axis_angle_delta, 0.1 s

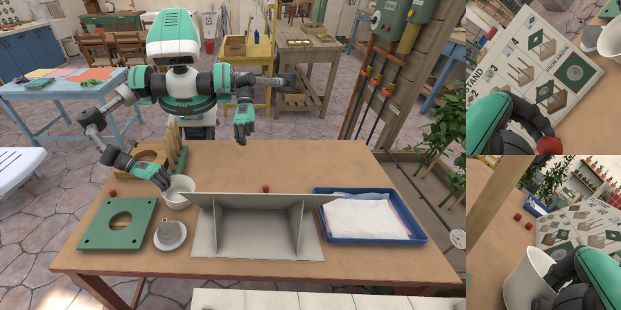R 582 -8 78, 6 38 -92, 16 91 39, 0, tips 17 42 123, 20 55 125, 6 52 125, -12 55 120, -27 63 108. L 467 293 200, 12 12 -99, -97 21 -10, 17, tips 16 -29 124, 24 -60 125, 6 -61 125, -10 -43 56, -22 -42 51. Base. Camera 1163 283 696, -77 -3 -63, -2 100 -3

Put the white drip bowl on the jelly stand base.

right position: 0.0 0.0 0.4; rotation: 0.94 -0.33 0.04 0.4; thumb: 0.2 3.3 -1.9; index: 0.0 -2.4 -1.2; middle: -0.1 -1.1 -0.6; ring: -0.1 -0.2 -0.1; little: 0.0 0.0 0.0
left position: 0.0 0.0 0.0; gripper: 0.2; thumb: 0.1 -2.0 -0.7; index: -0.2 0.9 -0.3; middle: -0.1 1.0 -0.4; ring: 0.0 0.0 0.0; little: 0.0 0.0 0.0
base: 0.0 0.0 0.0
